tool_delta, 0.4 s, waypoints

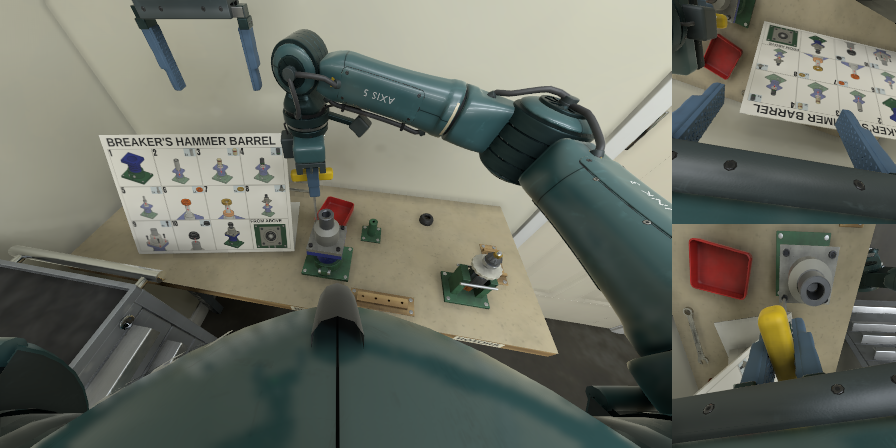R -43 302 352, 1 100 1, 9 1 -100, 17. L -182 127 393, 0 100 0, -100 0 0, 110. Base. Head 0 50. Camera 533, 0 77 64, 100 0 0

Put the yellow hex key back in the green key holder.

R509498456500500415483 L501500500 E500499
